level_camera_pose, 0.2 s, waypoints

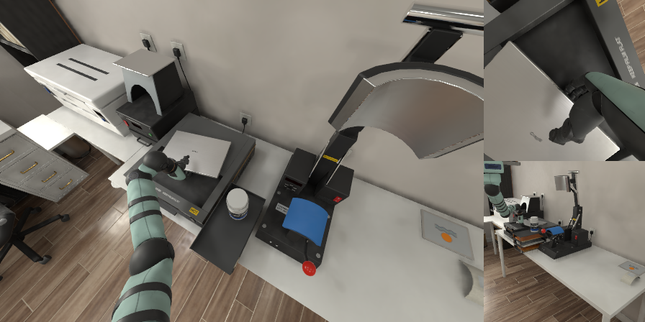R -263 678 411, 11 53 84, -4 84 -53, 68, tips 15 6 125, 24 90 125, 5 88 125, -14 88 122, -37 88 109. Base. Head 29 57. Camera 853, 0 84 54, 100 0 0
R434669353511553584496584447068t500500500i500500500m500500500r500500500l500500500 B500500500 E500500

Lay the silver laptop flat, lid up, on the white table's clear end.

R434669354512548587499588452067i500499500
